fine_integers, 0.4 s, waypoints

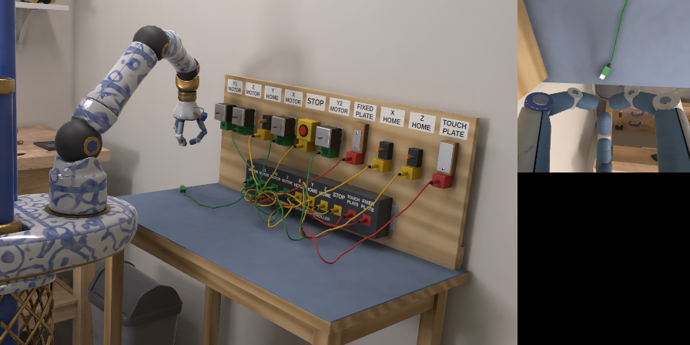R 570 256 168, 9 7 -99, -86 51 -4, 17, tips 0 -17 133, 14 8 133, -14 9 132. Base. Camera -685 -1463 582, 66 72 -23, 74 -66 7
57038,25599,16818,-15070,26244,301,1654,0,-1664,13259,1364,802,13261,-1395,853,13216,0,0,0

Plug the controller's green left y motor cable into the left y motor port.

55865,25820,9046,-21157,23158,39,1699,0,-1664,13313,1376,816,13299,-1428,851,13218,-2,1,-1
